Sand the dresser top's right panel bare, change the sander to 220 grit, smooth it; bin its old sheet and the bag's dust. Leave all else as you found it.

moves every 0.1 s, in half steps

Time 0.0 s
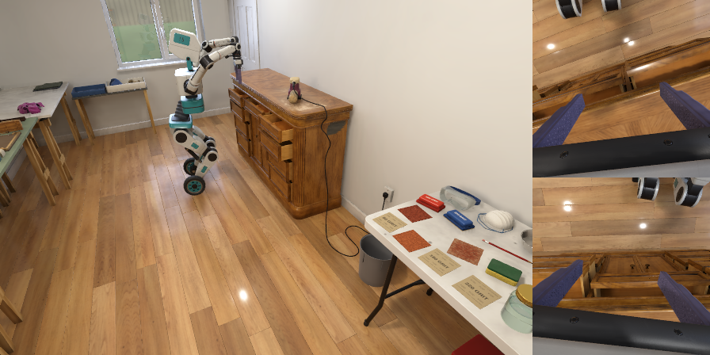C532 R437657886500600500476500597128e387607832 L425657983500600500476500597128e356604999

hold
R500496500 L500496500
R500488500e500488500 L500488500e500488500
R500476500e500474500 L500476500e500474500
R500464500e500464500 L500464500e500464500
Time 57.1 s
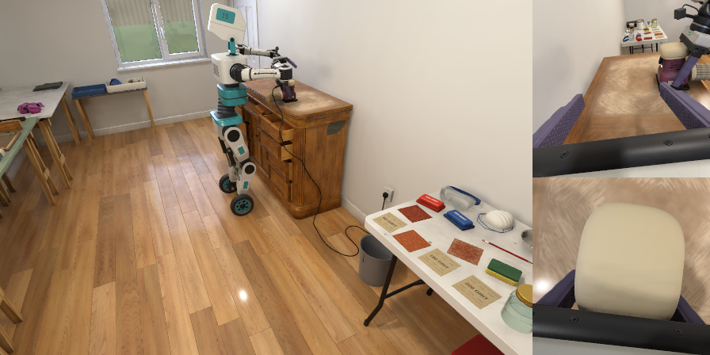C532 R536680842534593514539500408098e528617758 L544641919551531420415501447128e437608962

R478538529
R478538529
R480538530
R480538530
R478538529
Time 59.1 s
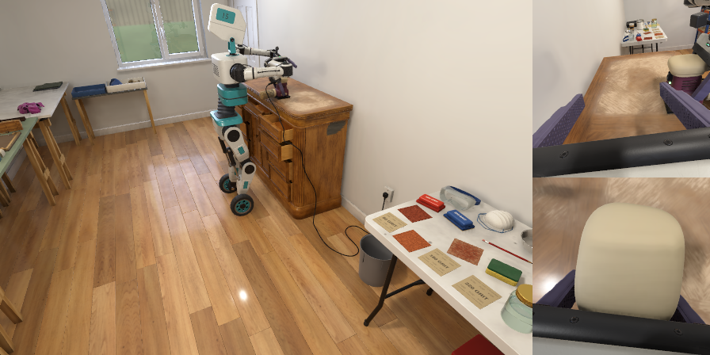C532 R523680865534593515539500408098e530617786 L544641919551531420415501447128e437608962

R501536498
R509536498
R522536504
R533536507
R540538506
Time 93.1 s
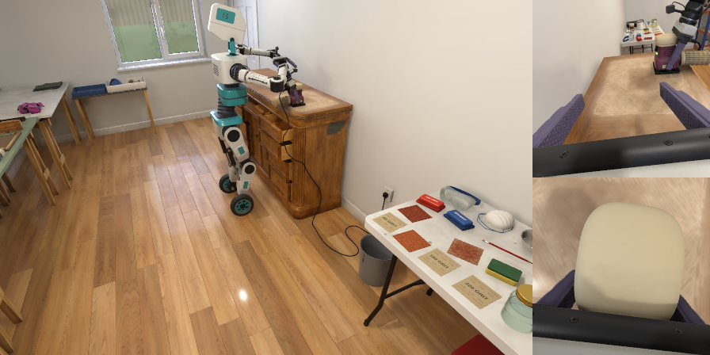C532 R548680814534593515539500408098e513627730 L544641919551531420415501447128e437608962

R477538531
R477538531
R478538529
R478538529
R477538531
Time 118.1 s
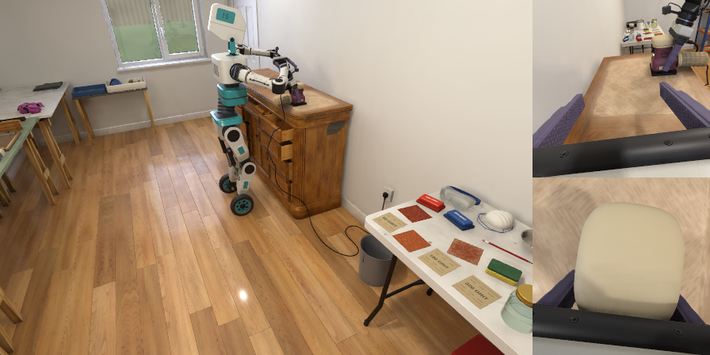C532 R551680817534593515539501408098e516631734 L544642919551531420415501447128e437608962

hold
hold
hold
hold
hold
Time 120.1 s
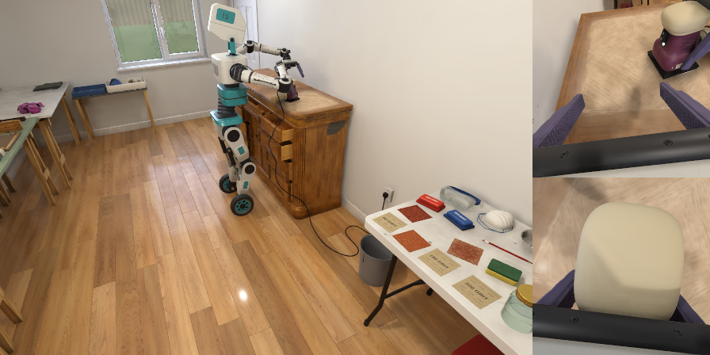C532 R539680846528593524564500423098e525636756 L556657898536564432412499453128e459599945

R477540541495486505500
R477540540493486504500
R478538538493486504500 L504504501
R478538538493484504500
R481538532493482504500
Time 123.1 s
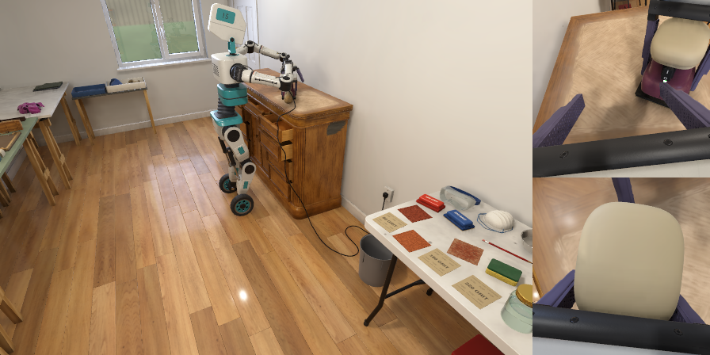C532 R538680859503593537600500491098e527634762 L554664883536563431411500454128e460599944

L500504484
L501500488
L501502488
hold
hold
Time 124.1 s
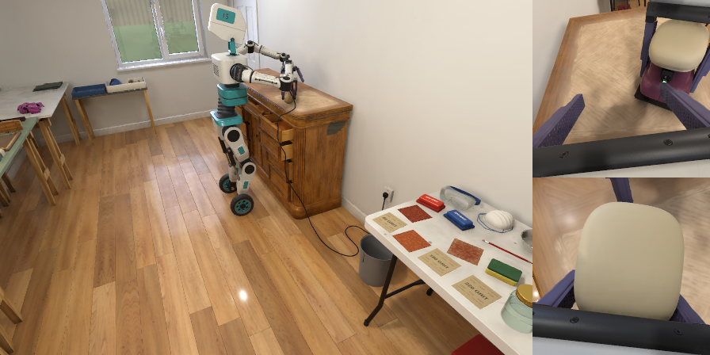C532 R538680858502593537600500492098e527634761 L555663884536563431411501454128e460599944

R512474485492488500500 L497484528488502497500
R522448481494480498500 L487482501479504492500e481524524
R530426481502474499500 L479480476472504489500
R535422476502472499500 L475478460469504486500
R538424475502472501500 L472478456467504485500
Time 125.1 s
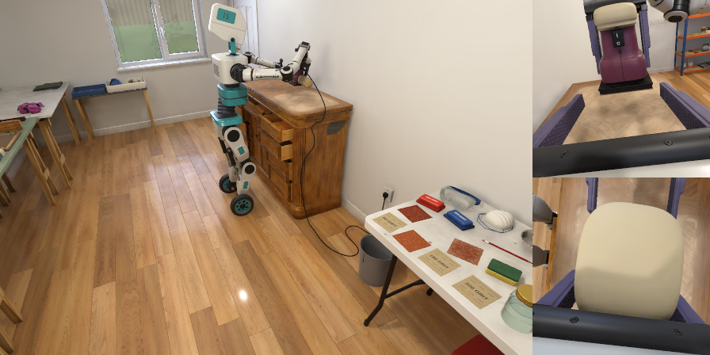C532 R556648845485594531592502538098e530619766 L548651868540513409409499460128e452623954

R519454484501486498500 L516478457476500490500
L515480460480500491500e525538477
L510488478487500495500
L502496492
R500492500
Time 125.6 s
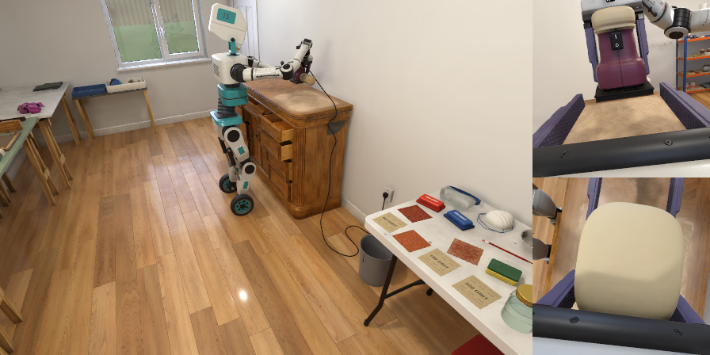C532 R558645844485594531591501542098e530616767 L551648861540499408408499460128e456631950

hold
hold
hold
R498492499501498498500 L496498499
L494496498
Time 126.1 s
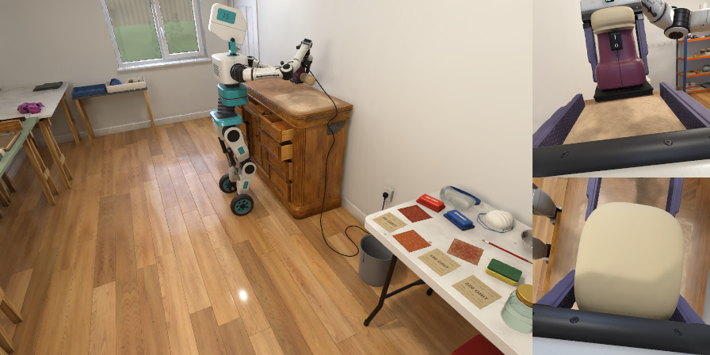C532 R558645844485594531591501542098e530616767 L550648861540499408408499460128e455631950

R498492499500500500500 L494496498
hold
hold
hold
hold
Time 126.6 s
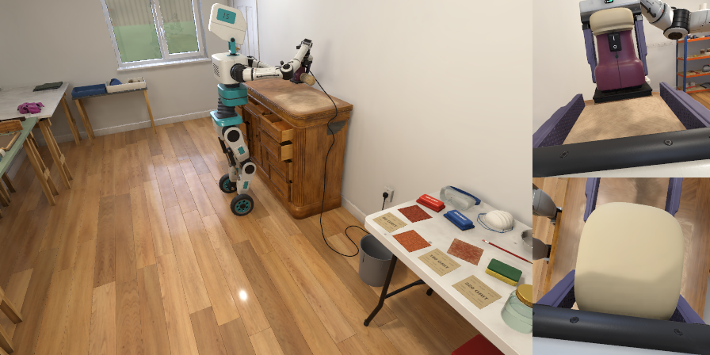C532 R558645844484594531591501542098e530616767 L550647861540499408408499460128e455631951

L508502479
L517506459
L519508451
L521508452499498498500
L520508454
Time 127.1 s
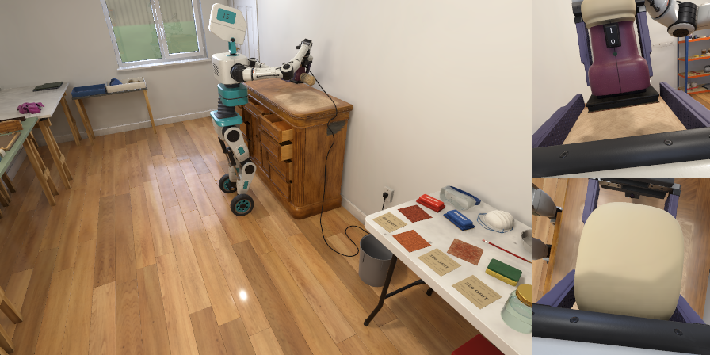C532 R558645844484594531591501542098e530616767 L555649849540498408408500460128e461634945

L520508454498498499500
L519508451
L521506452500498500500
L520506454499498498500e524506465
L518508453e525510461
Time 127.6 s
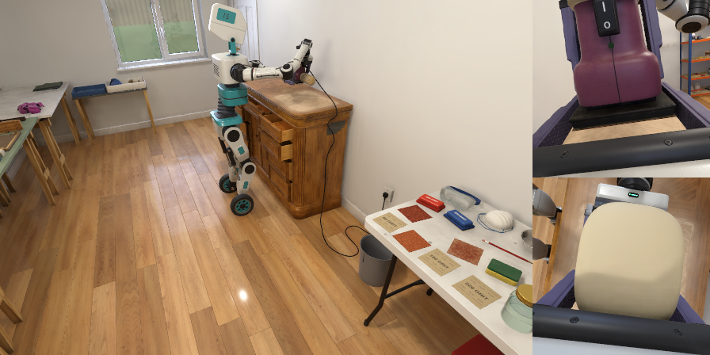C532 R558645844484594531591501542098e530616767 L561652836541497409409500459128e468638935

L520508454498498499500e523512460
L520506456e518510463
L511502472500498500500
hold
hold
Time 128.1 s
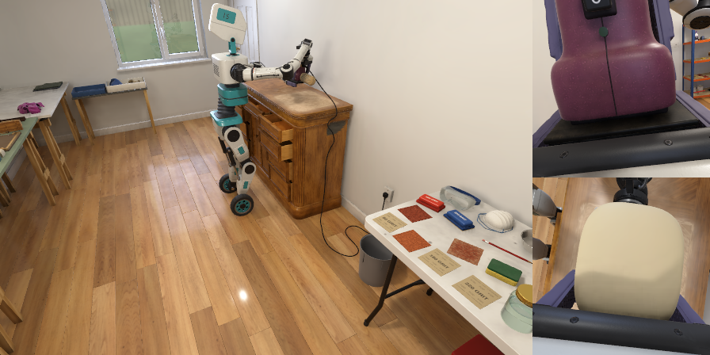C532 R558645844484594531591501542098e530616767 L565653829542496409409500458128e473640927

L498500501500500500472
hold
hold
hold
hold
hold
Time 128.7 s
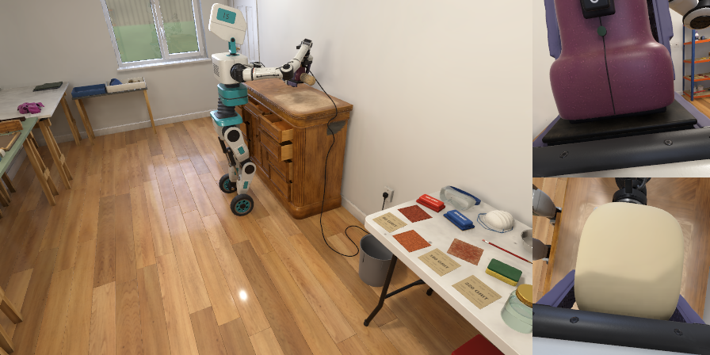C532 R558645844485594531591501542098e530616767 L565653829542496409409500458111e473640927

hold
L498504501501500498500
L498508501
R499490498 L498514499503500497500
L498520499
L498528499503500495500
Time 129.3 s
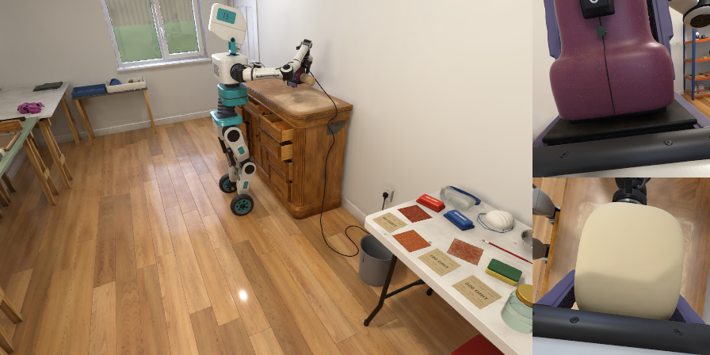C532 R558646844485594531591500542098e530616767 L565654829542496410409501457111e473641927

L498534499
L498512499
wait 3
L498498499
hold
L498496499
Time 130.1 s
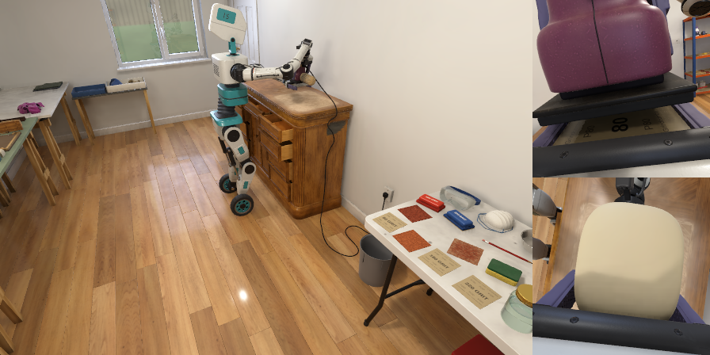C532 R558645844484594531591501542098e530616767 L565659829542497410410503457111e472644926

hold
hold
hold
L479504540
L460508581498500501500
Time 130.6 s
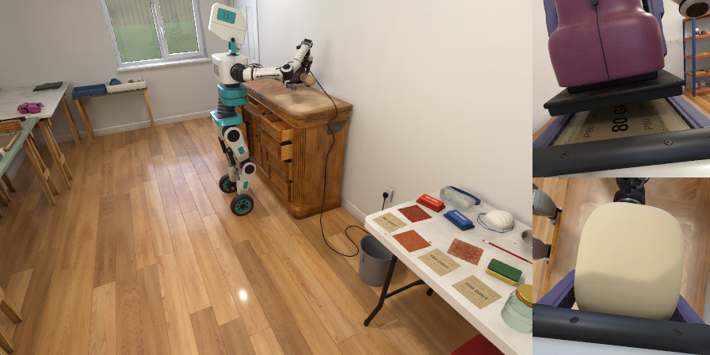C532 R558645843484594531591501542098e530616767 L562659835543497410410503457111e470644929

L453510599
L452510595498502501500e445494566
L451506591e444490562
L449502590499500504500e441486561
L449498592506492510500e430468569
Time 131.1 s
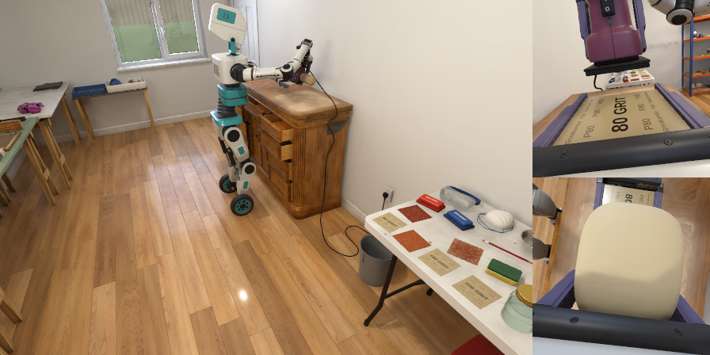C532 R558645844484594531591501542098e530616767 L549661861544498410410499456111e455642948

R499492502499502498500 L449492590513482514500e417448573
R500500516496514499500 L448488588516480517500e410436567
R502508533494528498500 L446484587516480517500e411430555
R504512540492534498500 L448484590518480517500e410424545
R504510540494536498500 L446484589518478517500e410420534
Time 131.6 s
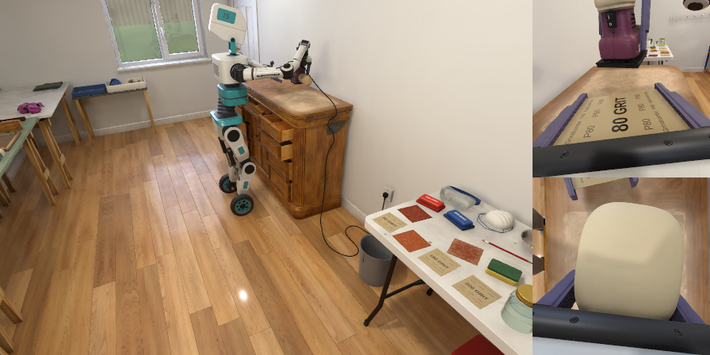C532 R559649851491595529598502521098e530616771 L535658886561519423422494437111e430625965

R504510540494536498500 L446484589516478519500
R504510540494536498500 L446484589516480519500
R504510538494536498500 L445484591518480519500
R502510538492534498500 L445484591518478519500e405464498
R502510538492534498500 L443484591518478517500e409492493
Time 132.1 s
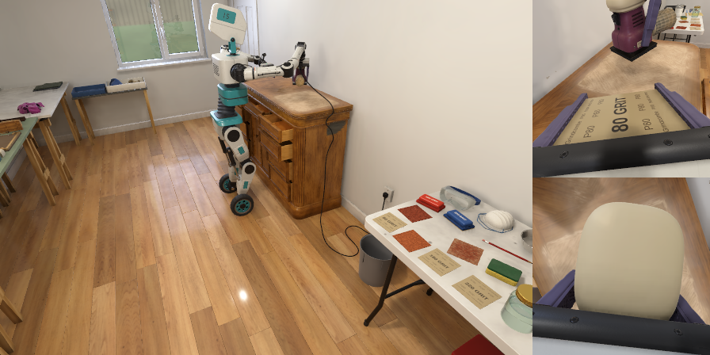C532 R560655862501597524599502486098e531615780 L520653911571541442439494421111e403609967

R502508540494536498500 L443486592518480519500e411516491
R502510540494536498500 L443484592518478519500e424540488
R501508535492532498500 L444484597520476520500e435546487
R498500522494520498500 L443484599520476520500e450540487
R498492508499508498500 L445486593518478519500e464530488
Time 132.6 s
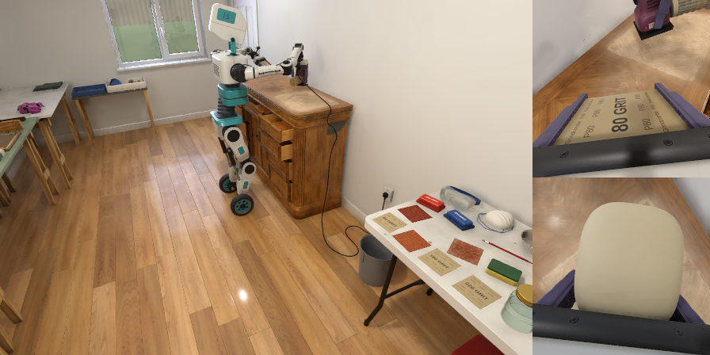C532 R561659871507598518592501462098e530615792 L504649936572560465457499410111e382619964

L464492557511486513500e483514493
L486498521e496500501
hold
L497500503502500501500
L498498501
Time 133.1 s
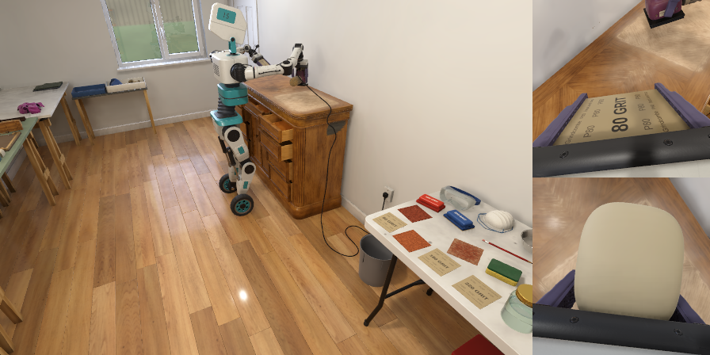C532 R561659871507598519592500461098e530615791 L502648941571564470461500408111e380620963

hold
hold
B499500497
B497500491
B495500484
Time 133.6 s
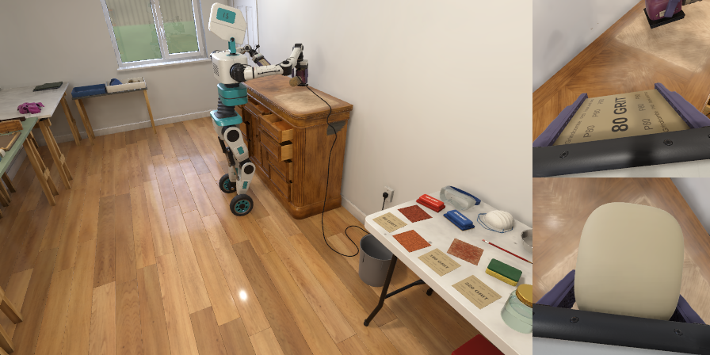C532 R561659868508598519592500460098e529615790 L503648939570564469460500409111e381620963

B494500477
R497490495 B492500470
L499500498 B490500464
R497490495500502500500 L499498498 B488501458
B486501452
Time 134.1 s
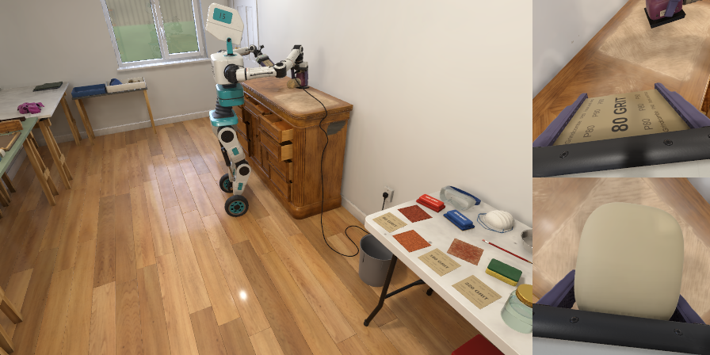C532 R560659846510598517585500447098e518614775 L512648925565564460448500415111e393620965

B485501446
B484501441
R499492498 L499498498 B482501437
B481501433
B480501429
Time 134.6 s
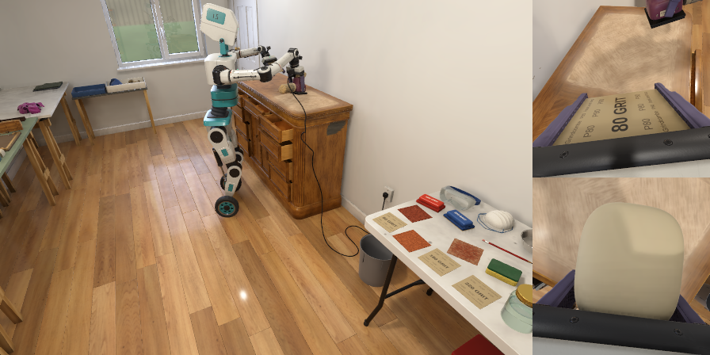C532 R550659809514598514569500428098e494614750 L523648897554564445429500430111e417620965

B479501425
B479501423
B478502421
B477502419
B477502418
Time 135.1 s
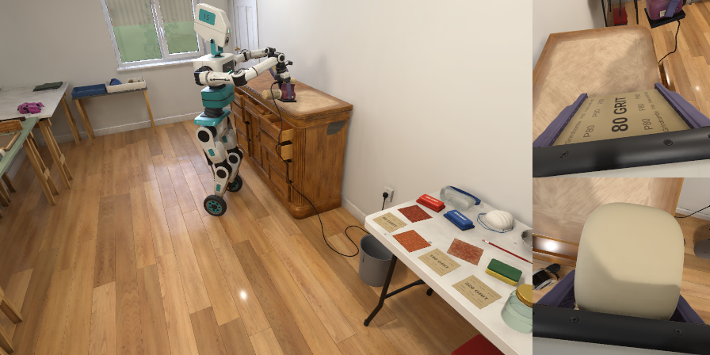C532 R526659768518598509544501410098e455615729 L526648859535564432411500455111e445620957

R496490499 B477502418
B477502418
B477502419
B478501420
B478501422
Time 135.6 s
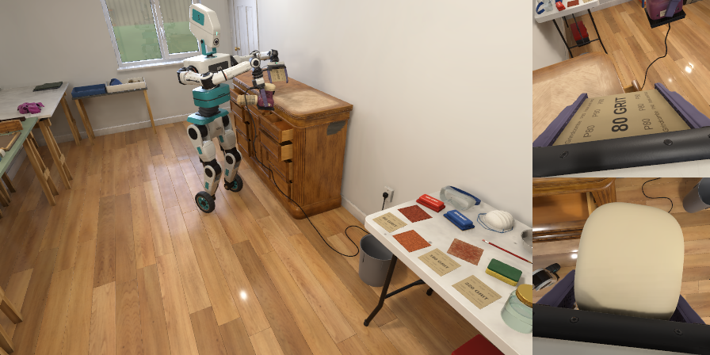C532 R488659734520598503514501401098e409615719 L517648822512564424401500485111e471620939

B479502424
B480502428
B481501431
L499500502 B482501435
B483501440
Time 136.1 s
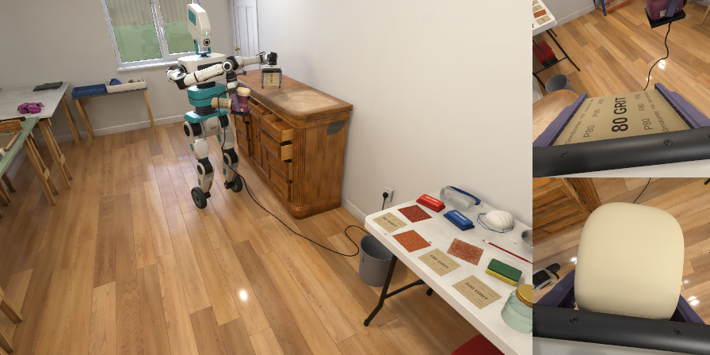C532 R450659716520598498487501401098e368615724 L501648793491564424401500512111e488620918

R501490502 B484501445
B486500450
B488500456
B490500462
R499492502499500502500 B491501468
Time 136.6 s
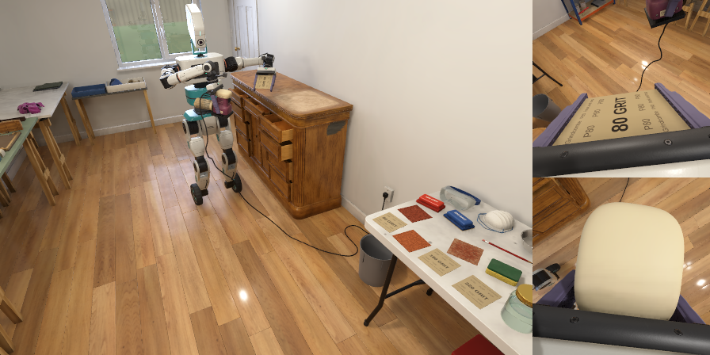C532 R423659711519598495470501404098e343615733 L487648777478564427404500529111e496620901

L501498504 B493501475
B495500482
B497500488
R499490502 L501500502
R501490502
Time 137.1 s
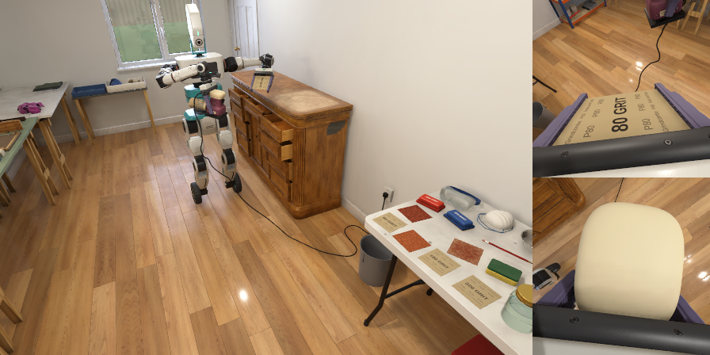C532 R416659710519598494466501406098e335614737 L483648773475564428406500534111e498620896

hold
hold
L498498501
hold
hold
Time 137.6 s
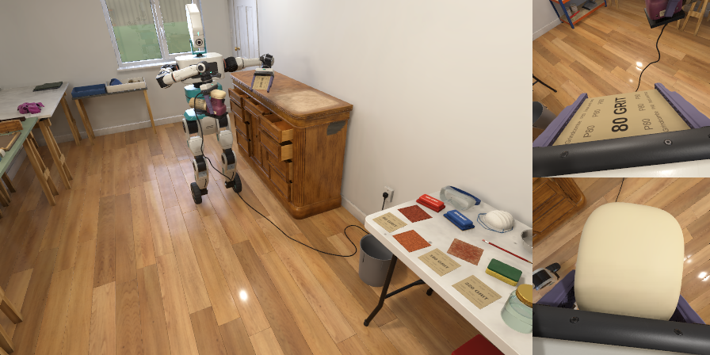C532 R416659710518598494466500406098e335614737 L483648773475564428406500533111e498620896

hold
hold
hold
B507500499
B521500498
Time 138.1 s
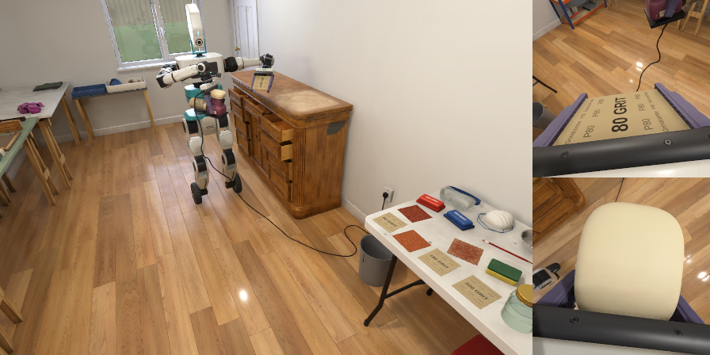C532 R417658709519598493466500406098e336614736 L483648772475564427406501534111e499620895

B536500497
B546500496
B546500496
B538500497
B523500498
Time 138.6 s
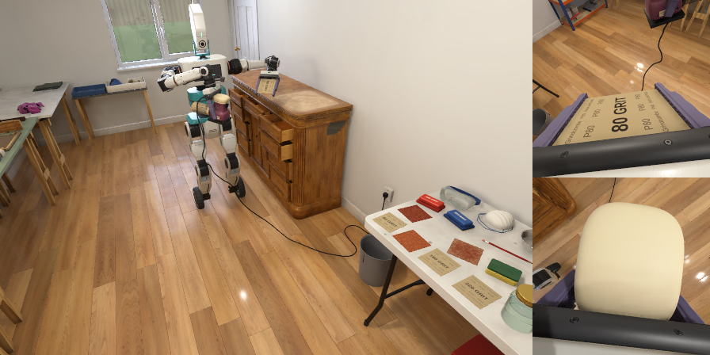C532 R425659687518598494464501407098e344614717 L492648749473565428406500535111e509620873

B508500499
B504500500
B510500500
B520500500
B529500500
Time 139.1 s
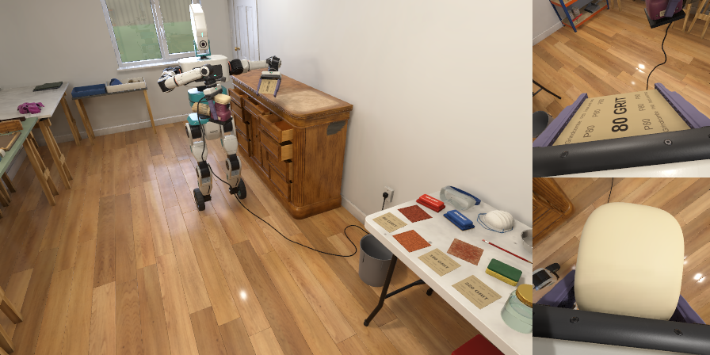C532 R427659681518598493464500407098e346614710 L495648743474564428406501535111e511620867

B536500500
B542500500
B547500500
B553500500
B558500500
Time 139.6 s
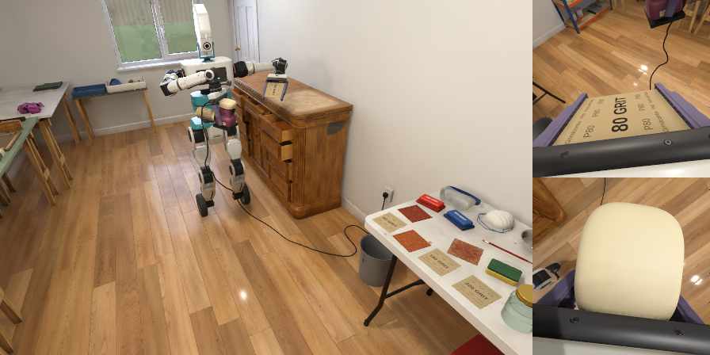C532 R438659658518598493464500407098e356614688 L505648720474564428406500535111e522620845

B561500500
B564500500
B567500500
B569500499
B570500499
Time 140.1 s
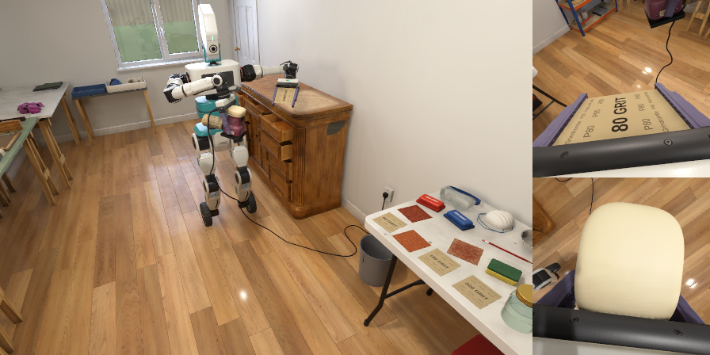C532 R453659624518598493464500407098e371614655 L521648686473564428406500535111e537620812

B570500500
B569500500
B567500500
B565500500
B562500500
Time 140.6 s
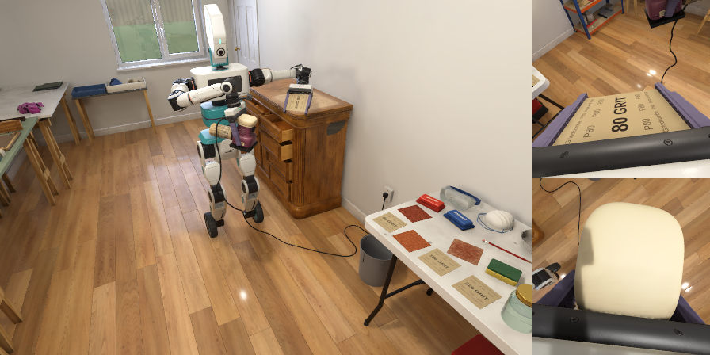C532 R469659589518598494464501407098e387614621 L536648652473564428406500535111e553620777

B558500500
B553500500
B548500500
B542500500
B536500500
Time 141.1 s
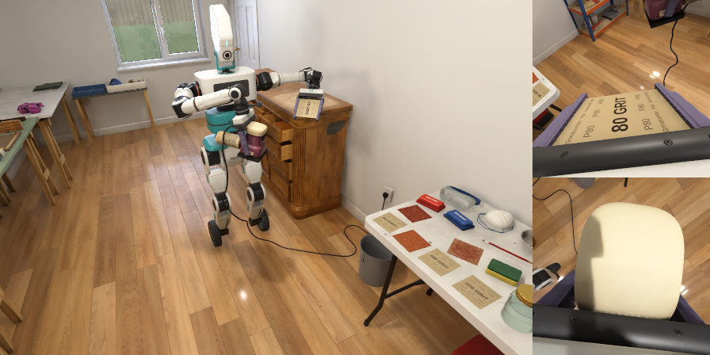C532 R480659565518598494464501407098e399614595 L548648627473564428406500535111e564620751

B529500500
B522500500
B515500500
B508500500
B507500501
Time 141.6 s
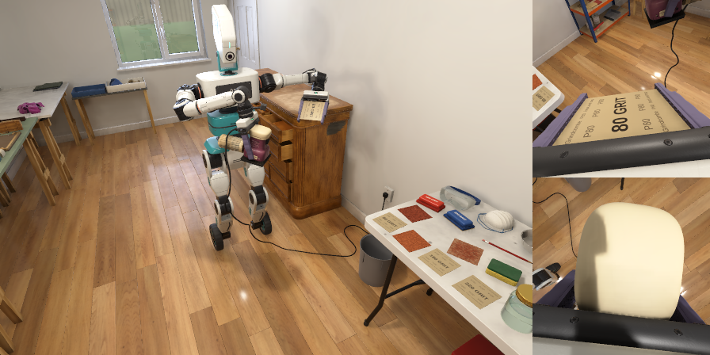C532 R484659556518598494464501407098e404614585 L552648618473564428406500535111e569620741

B518500503
B533500505
B545500507
B547500507
B541500506
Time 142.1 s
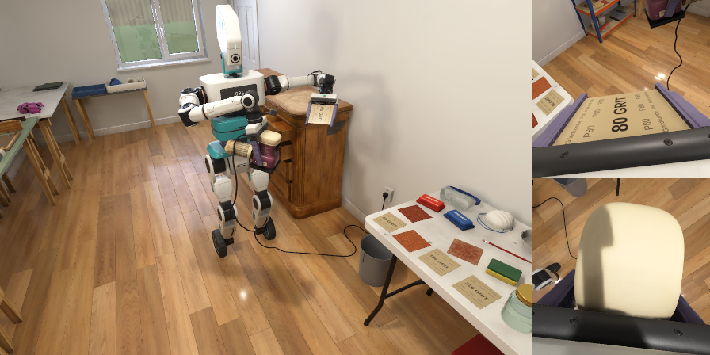C532 R496659539518598494466501406098e413614568 L562648602475564428406500533111e576620727

B527500505
B511500502
hold
hold
hold
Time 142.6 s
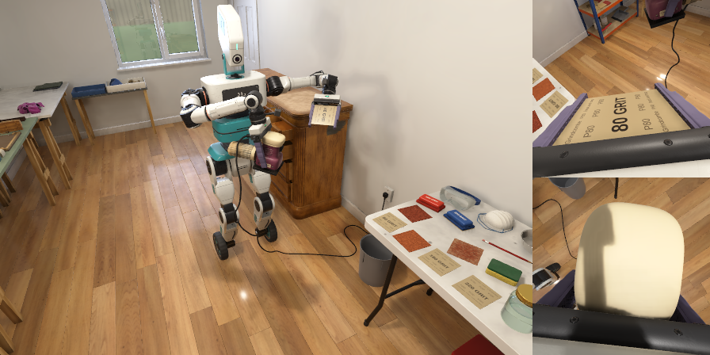C532 R498658536519598494467500406098e417614561 L564648599475564427405500532111e578620722

hold
hold
hold
hold
hold
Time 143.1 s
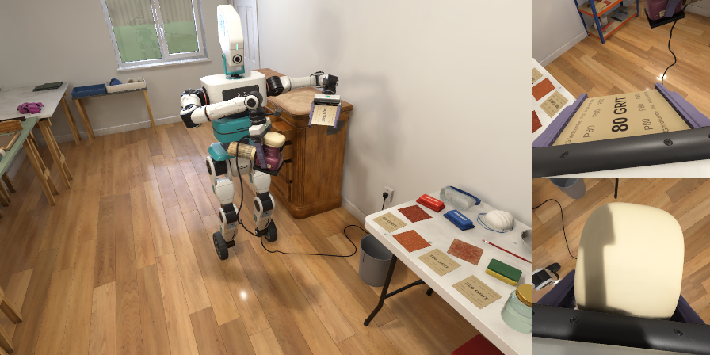C532 R498659535518598494467500406098e417614561 L564648599475564427405500532111e578620722

hold
hold
hold
hold
hold
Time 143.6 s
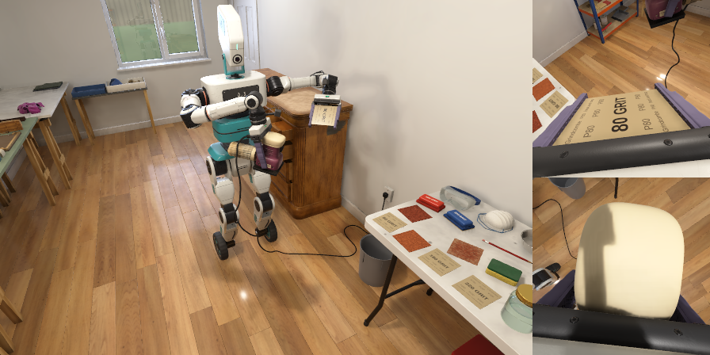C532 R498659535518598494467500406098e417614561 L564648599475564427405500532111e578620722

hold
hold
hold
B502500499
B510500495
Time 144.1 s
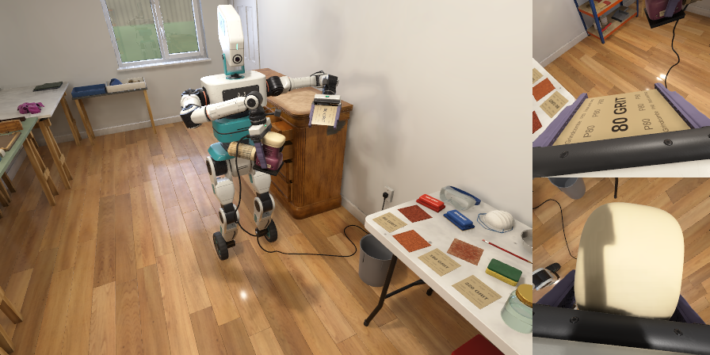C532 R498659535518598494466500406098e417614561 L564648598475564427406500533111e579620721

B522500489
B534499483
B544499478
R497494497 L499500498 B552499475
B558499472
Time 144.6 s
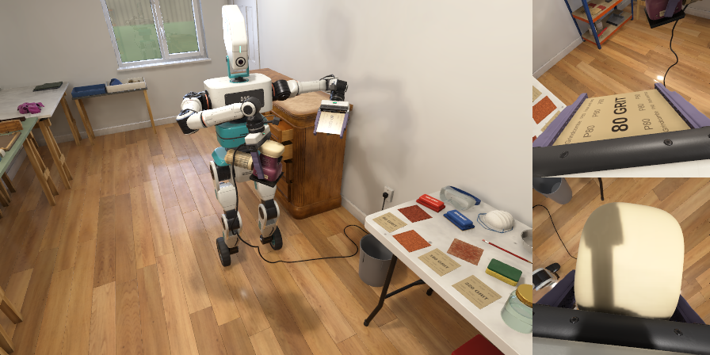C532 R496659510518598492459500409098e418614545 L567648569470564430408500540111e590620694

B562498470
B563498469
B563498469
B560498470
B556499472
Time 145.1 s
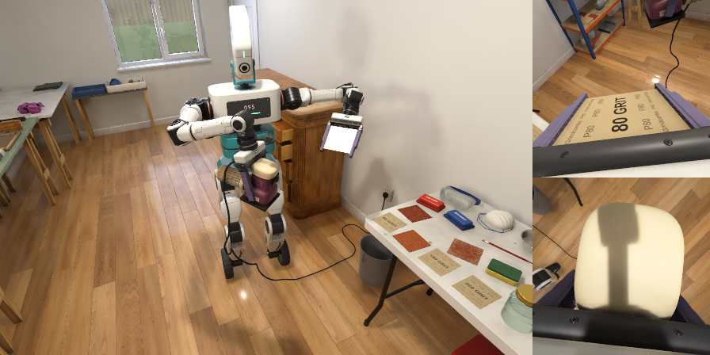C532 R490659473517598491449501414098e416614518 L567648523461564434414500551111e604620645

B549499476
B540499480
B530499485
R500488506 L500496506 B519500490
B509500496
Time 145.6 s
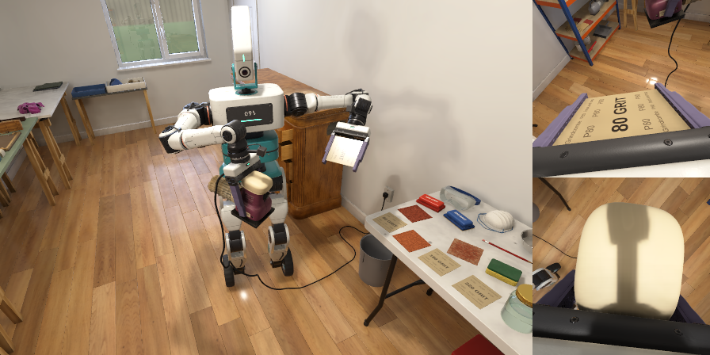C532 R485659455516598490444501417098e413614502 L565648500457565437417500556111e610620616

B509500499
B520500500
B536500500
B548500500
B554500499
